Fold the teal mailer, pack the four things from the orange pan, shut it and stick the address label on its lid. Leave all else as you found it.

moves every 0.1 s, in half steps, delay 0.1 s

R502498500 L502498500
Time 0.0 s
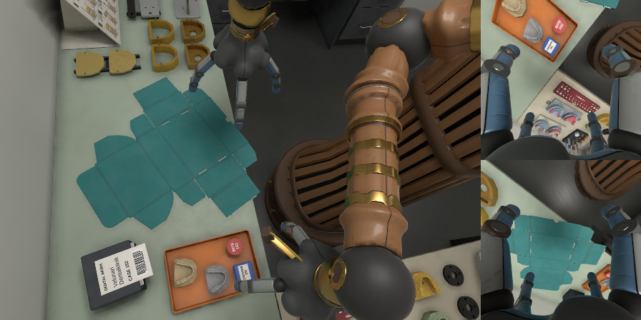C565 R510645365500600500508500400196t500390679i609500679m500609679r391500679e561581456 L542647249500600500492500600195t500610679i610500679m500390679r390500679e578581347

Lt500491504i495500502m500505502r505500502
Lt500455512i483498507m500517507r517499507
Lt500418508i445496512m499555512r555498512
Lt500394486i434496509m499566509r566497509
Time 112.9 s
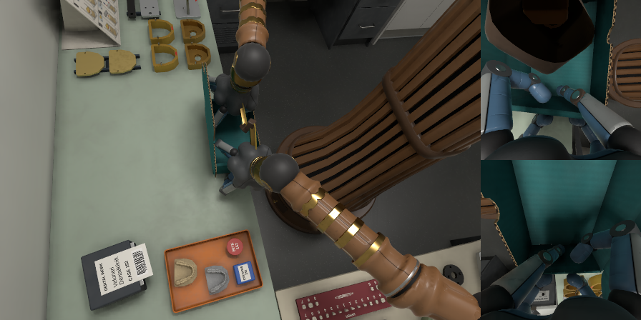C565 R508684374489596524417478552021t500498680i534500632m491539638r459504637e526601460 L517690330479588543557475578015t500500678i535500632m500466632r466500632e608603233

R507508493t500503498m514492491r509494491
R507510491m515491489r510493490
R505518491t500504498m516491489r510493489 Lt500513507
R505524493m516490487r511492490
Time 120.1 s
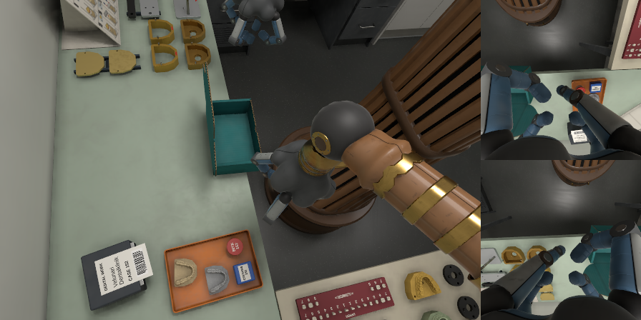C565 R521647412500600500442500418014t500500679i534500632m500534632r466500632e541566514 L540647297500600500582500442015t500501679i535500632m500466632r466500632e605545221

hold
R502498500
Lt500509503i502500507m500498507r498500507
Lt500539511i516500530m500484530r484500530
Lt500577509i546500545m500453545r454500545
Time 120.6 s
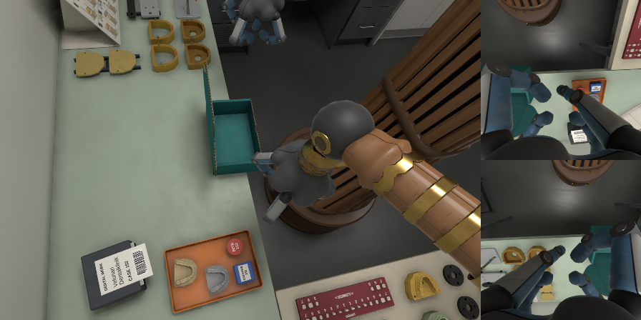C565 R521647412500600500442500418014t500500679i534500632m500534632r466500632e541566514 L540647296500600500582500442023t500507681i536500638m500465638r464500638e605545221

Lt500587498i566500535m500434535r434500535
Lt500566489
hold
Li512501498m501488498r488500498
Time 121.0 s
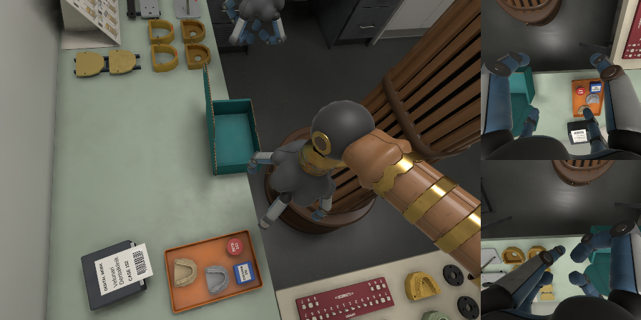C565 R521647412500600500442500418014t500500679i534500632m500534632r466500632e541566514 L540647296500600500582500442185t500604682i601499680m499399680r399500680e605545221

Lt500503498
Lm500495499
hold
Rt500489505i502500510m500503510r498500510
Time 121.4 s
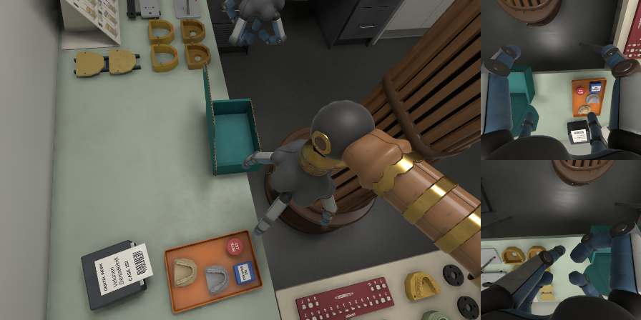C565 R521647412500600500442500418014t500500679i534500632m500534632r466500632e541566514 L540647296500600500582500442195t500610679i609500679m500391679r391500679e605545221

Rt500456512i518500533m500519533r482500533
Rt500419508i549500545m500550545r451500545
Rt500411494i561500533m500561533r439500533
Rt500442490i553500512m499553512r447500512
